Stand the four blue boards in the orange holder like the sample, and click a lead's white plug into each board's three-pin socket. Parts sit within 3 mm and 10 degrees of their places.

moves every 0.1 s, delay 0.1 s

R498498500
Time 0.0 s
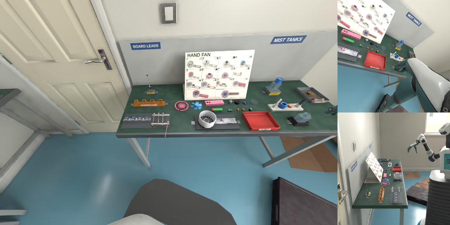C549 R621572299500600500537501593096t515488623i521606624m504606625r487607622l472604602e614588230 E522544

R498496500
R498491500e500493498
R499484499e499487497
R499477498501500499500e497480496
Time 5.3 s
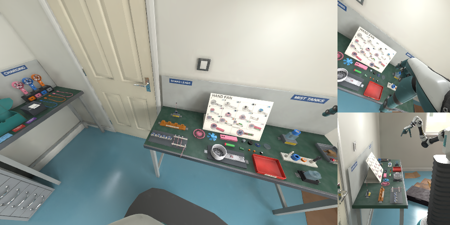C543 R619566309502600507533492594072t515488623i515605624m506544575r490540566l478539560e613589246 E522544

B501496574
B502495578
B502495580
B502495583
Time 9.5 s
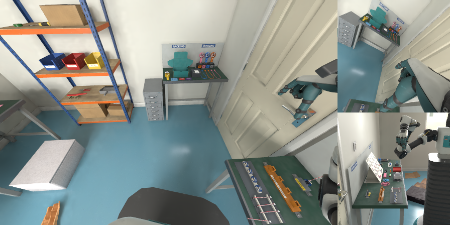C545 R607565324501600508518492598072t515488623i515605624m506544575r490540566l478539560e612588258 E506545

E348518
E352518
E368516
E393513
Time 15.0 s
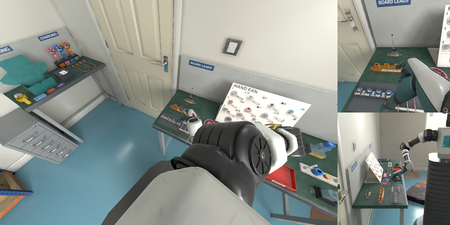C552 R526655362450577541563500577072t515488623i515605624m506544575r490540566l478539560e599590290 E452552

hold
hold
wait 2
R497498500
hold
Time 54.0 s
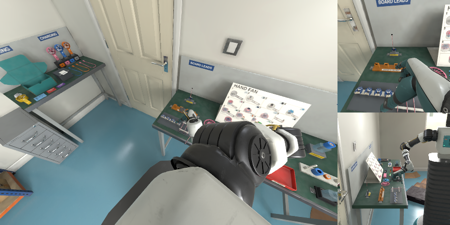C552 R526655362450577541563500577072t515488623i515605624m506544575r490540566l478539560e599591289 E452552

R477508514494495490500i500484501
R471511518492494486500t500512500i500489500
R467512520490493484500t500509500i500489500
R466512520490493484500t500509499i500488500
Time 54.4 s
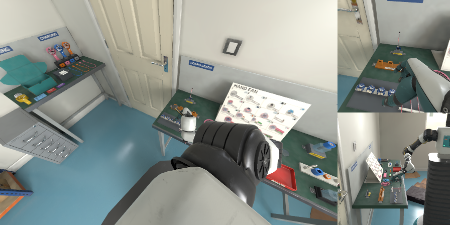C552 R518659367459585532559498581050t515501625i515587625m506544575r490540566l478539560e588607285 E452552

R466512520490493484500t500510500i500489500
R467512520490493484500t500510500i500495500
R467512520490492484500t500510500i500497500
R468512520490492485500t500500499i500496499m500500499r500500499l500500499
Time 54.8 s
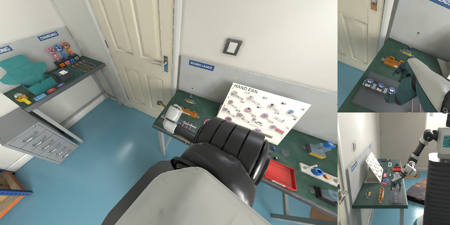C552 R506665374476596515550499586031t515513625i515574626m506544574r490540566l478539560e561625287 E452552

R469513518491493486500t500501500i500499500m501500500r499500500l501500500
R471514514492494487500t500501500i500498500m501500500r499500500
R480513507495496491500t500504500i500498500m500500499r500500499l500500499
R488510501498498495500t500502500i500499500m499500500r501500500l501500500
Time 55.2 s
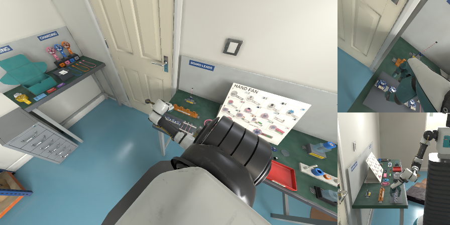C552 R495671380495600501542502591027t515516624i515573625m507544574r489540566l479539559e536629293 E452552

R497506498t500503500i500502500l500500501
R499501498500500500500r500500501l500500501
hold
hold
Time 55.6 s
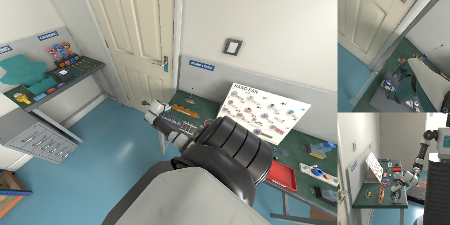C552 R489674380499600498541502591024t515520624i515573625m506543574r490540566l479539560e527629293 E452552

hold
hold
R500498499
R502498499
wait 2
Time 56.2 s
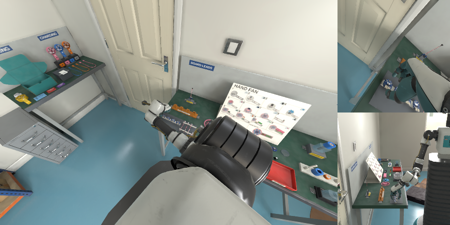C552 R492674381499600498540502592023t515520624i515574625m506543574r490540566l478539560e532630294 E452552

hold
R499500499
R499503499
R499507499
R499508499
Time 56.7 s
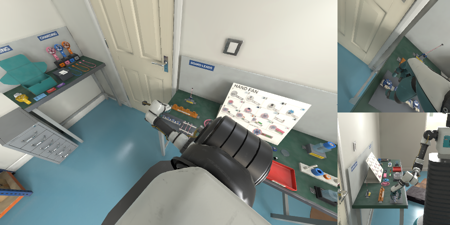C552 R492675381499600498540502592023t515520624i515574625m506543574r490540566l478539560e531630294 E452552

R499508499
R500506499
R500504499
R500502499
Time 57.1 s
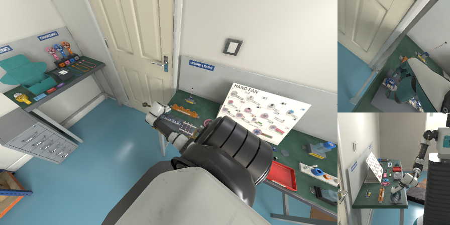C552 R492679380499600498540502592023t515520624i515574625m506543574r490540566l478539560e531630293 E452552

hold
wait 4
R500499500
hold
hold
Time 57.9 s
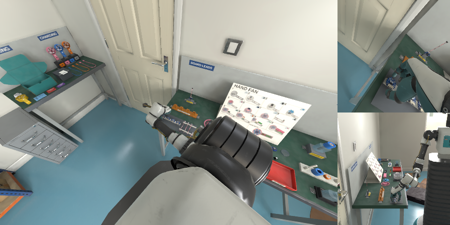C552 R492680381499600498540502592023t515520624i515574625m506543574r490540566l478539560e531630293 E452552

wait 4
Rt500505500i500495500
hold
Rt500505500i500495500
Rt500501500
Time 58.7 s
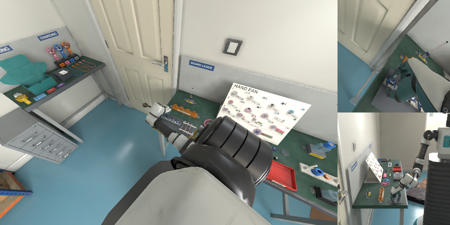C552 R492680381499600498540502592016t516525624i516569626m506543574r490540566l478539560e531630293 E452552

Rt500502499i500497499m500500499r500500499l500500499
Rt499503500i499497500m500500501
Ri500497500m500500499
Rt500502500m500500498r500500498l501500499
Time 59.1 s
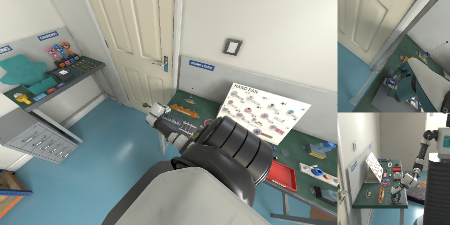C552 R492680381499600498540502592014t515526624i515568626m506543574r490540565l478539559e531630293 E452552

Rt501503499i501495499r500501498l501500498
Rt501504499m500500498r500501498
Ri500496499
Rr500500499
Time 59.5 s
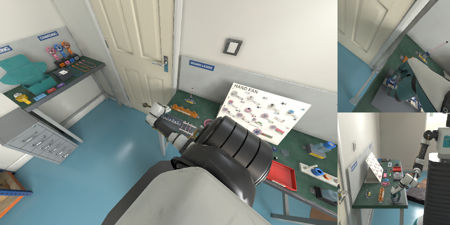C552 R492680381499600498540502592014t515526624i515567625m506543571r490541563l479539557e531630293 E452552

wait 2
R500498500
R500496500
R500494499
R499494499
R499495499t499499500i499501500m500500502r500500502l500500502
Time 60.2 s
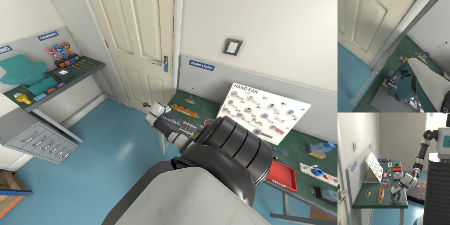C552 R492679381499600498540502592010t516529624i516564625m506543571r490541563l479539557e531630293 E452552

hold
Rm500500502r500500502
Rm500500502r500500502l500500501
hold
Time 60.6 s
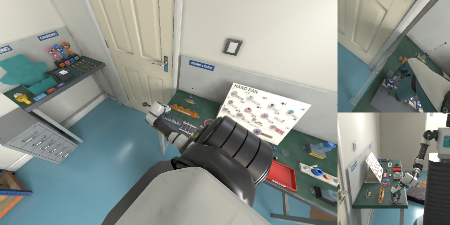C552 R492678381499600498540502592011t515528624i515565625m506543573r490540565l479539559e531630293 E452552

hold
R500500499
R500502499
R500503499500501500500
R500502499
R499500499500500500500
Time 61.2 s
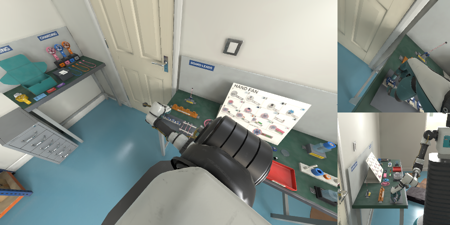C552 R492679381499600498540502591011t515528624i515565625m506543574r490540566l479539559e531630293 E452552

hold
hold
R500499499
hold
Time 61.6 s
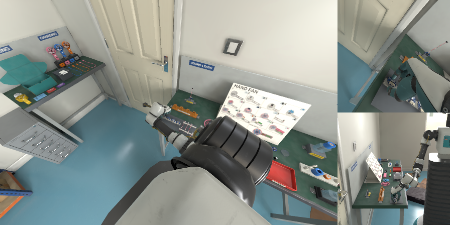C552 R492679381499600498540502591011t515528624i515565625m506543574r490540566l479539559e530630293 E452552

hold
hold
hold
Rt500497500i500502500
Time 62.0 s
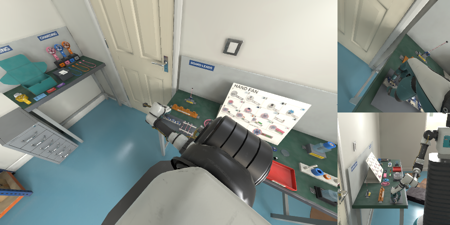C552 R492680381499600498540502591011t515528624i515565625m506543574r490540566l479539559e531630293 E452552

Rt500492500i500508500
hold
hold
hold
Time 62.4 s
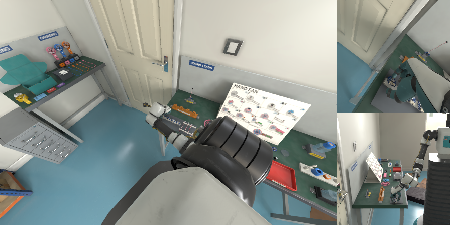C552 R492680381499600498540502591021t515522624i515572625m506543574r490540566l479539559e531630293 E452552

hold
hold
R500496499
R500493499
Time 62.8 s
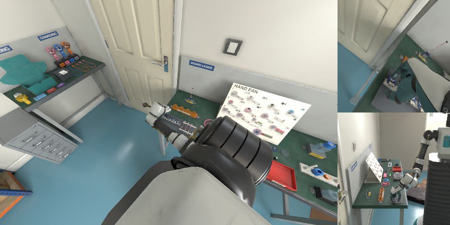C552 R492680381499600498540502591023t515520624i515573625m506543574r490540566l479539559e531630293 E452552

R500489499
R499487499
R499488499
R499491499
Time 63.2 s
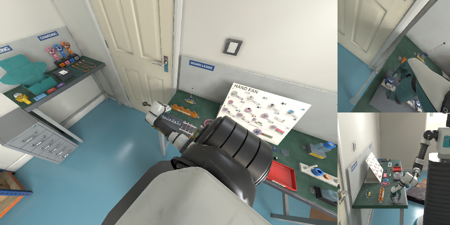C552 R493676381499600498540502591023t515520624i515573625m506543574r490540566l479539559e531630294 E452552

hold
R500497499
hold
hold
hold
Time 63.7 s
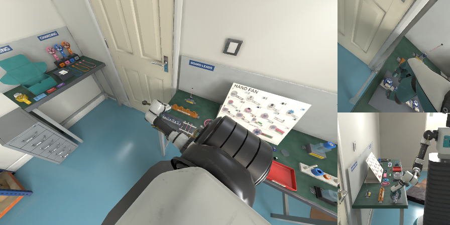C552 R493674381499600498540502591023t515520624i515573625m506543574r490540566l479539559e531630294 E452552

R500501500
R500503501
R501506502
R501508502
R501508502
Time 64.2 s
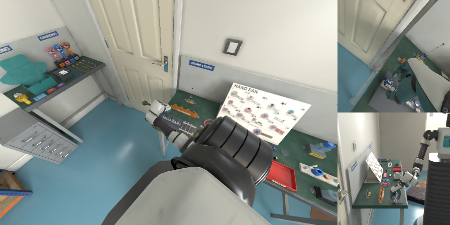C552 R493676381499600498540502591023t515520624i515573625m506543574r490540566l479539559e531629294 E452552

R500507501
R500504499
R499502499
R499500499
